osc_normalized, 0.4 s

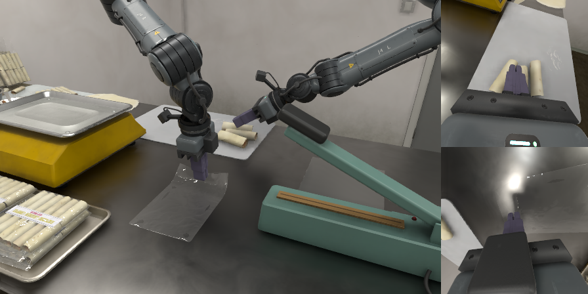R 434 -40 32, -17 2 -98, 98 -11 -17, 2. L 175 -17 71, -1 -83 -56, -100 1 0, 1. Base. Camera 1076 210 433, -86 -27 -43, -30 95 1

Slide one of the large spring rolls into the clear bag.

[0.000, 0.000, 0.000, 0.000, 0.000, 0.000, 1.00, 0.039, 0.016, -0.015, -0.012, 0.009, -0.146, 0.13, 0.000, 0.000, 0.000]
